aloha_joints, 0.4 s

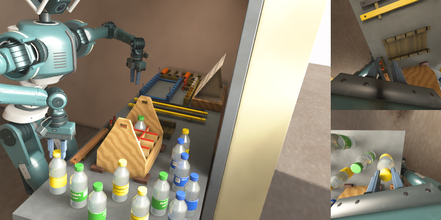R joints 110 91 -125 132 -100 80 -61, 294 -357 944, 0 0 -100, -97 -23 0, 29. L joints 118 88 -119 128 -90 89 -80, 322 359 1006, 0 0 -100, 86 -51 0, 32. Torso joints 441. Base. Camera 801 -1150 1539, -17 90 -40, 96 24 12
[2.055, 1.529, -2.075, 2.239, -1.569, 1.547, -1.396, 0.29, 1.924, 1.594, -2.175, 2.311, -1.750, 1.394, -1.064, 0.26, 0.441, 0.000, 0.000, 0.000]

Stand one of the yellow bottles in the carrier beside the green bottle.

[2.055, 1.530, -2.075, 2.239, -1.570, 1.546, -1.397, 0.29, 2.009, 1.348, -2.014, 2.360, -1.514, 1.499, -0.716, 0.21, 0.441, 0.000, 0.000, 0.000]
